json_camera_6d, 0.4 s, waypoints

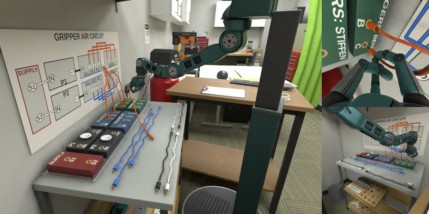R -234 -104 1351, -68 56 48, -62 -79 5, 18, tips 0 30 105, 9 5 150, -10 6 150. Base. Camera 1350, 0 -93 -36
{"arm": {"position": [-0.234, -0.104, 1.351], "rotation": [-0.403, 0.261, -0.877, -0.616, -0.786, 0.050], "gripper": 0.018, "thumb": [0.000, 0.030, 0.105], "index": [0.009, 0.005, 0.150], "middle": [-0.010, 0.006, 0.150]}, "base": [0.000, 0.000, 0.000]}

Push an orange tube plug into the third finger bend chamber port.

{"arm": {"position": [-0.232, -0.094, 1.355], "rotation": [-0.400, 0.259, -0.879, -0.611, -0.790, 0.045], "gripper": 0.003, "thumb": [0.000, 0.029, 0.105], "index": [-0.002, 0.000, 0.144], "middle": [0.001, 0.000, 0.144]}, "base": [0.000, 0.000, 0.000]}
